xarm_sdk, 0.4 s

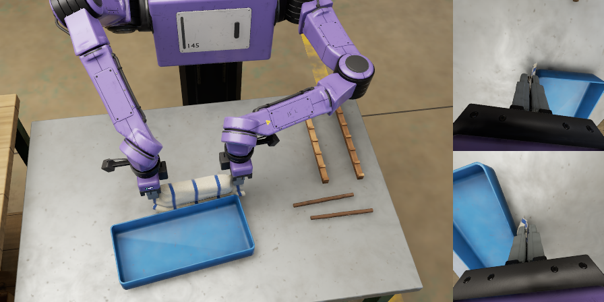R 526 -194 94, 0 0 -100, -100 -9 0, 6. L 505 26 94, -1 0 -100, 100 9 -1, 7. Base. Camera 1147 -74 1209, -55 6 -84, 10 100 1
right.set_servo_cartesian([525.6, -193.6, 94.1, 180.0, 0.2, -84.6])
right.set_gripper_position(55)
left.set_servo_cartesian([504.8, 26.3, 93.9, -179.7, -0.1, 95.3])
left.set_gripper_position(64)
base.move(0.0, 0.0, 0.0)

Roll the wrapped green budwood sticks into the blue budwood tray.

right.set_servo_cartesian([576.8, -250.3, 84.7, 182.7, 0.2, -79.6])
right.set_gripper_position(19)
left.set_servo_cartesian([535.9, -32.2, 85.3, -182.5, -0.1, 100.4])
left.set_gripper_position(50)
